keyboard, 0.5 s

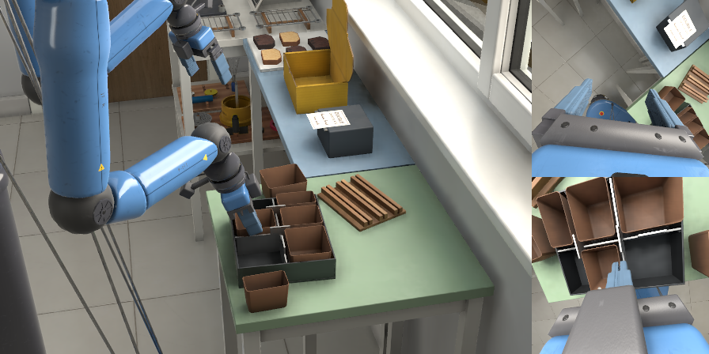R -52 969 1324, 32 94 11, 12 7 -99, 2. L -154 810 1704, 28 94 21, 76 -8 -64, 94. Base. Camera 1816, -2 54 84, 100 3 0

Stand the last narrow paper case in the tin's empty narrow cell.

R> d1 r4 s1 z14
